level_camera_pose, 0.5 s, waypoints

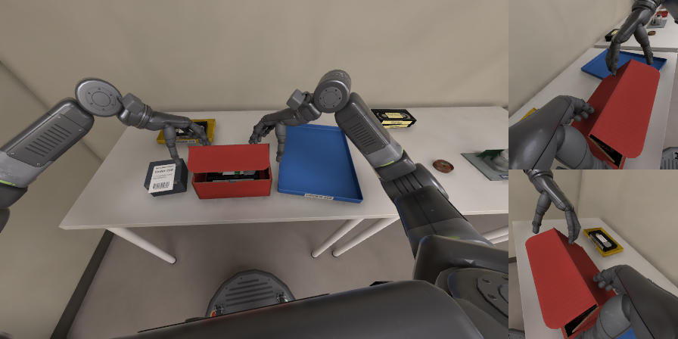R 36 352 366, -25 93 -28, -68 4 73, 92, tips 14 -6 124, 21 104 125, 4 99 125, -13 100 122, -28 98 106. L -179 350 352, 28 93 -24, -60 -3 -80, 89, tips 14 5 125, 21 -101 125, 4 -98 126, -13 -99 121, -28 -98 106. Base. Head -9 49. Camera 550, 0 78 63, 100 0 0
R509588341475593472432504573092t500500500i500500500m500500500r500500500l500500500 L455588338528593476440497420089t500500500i500500500m500500500r500500500l500500500 B500500500 E500500

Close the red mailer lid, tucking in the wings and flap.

R504586340467588466455517588088t501500500i499495501l500504498 L460586337537588469465483408085t501497501i500503501r500501500l500499500
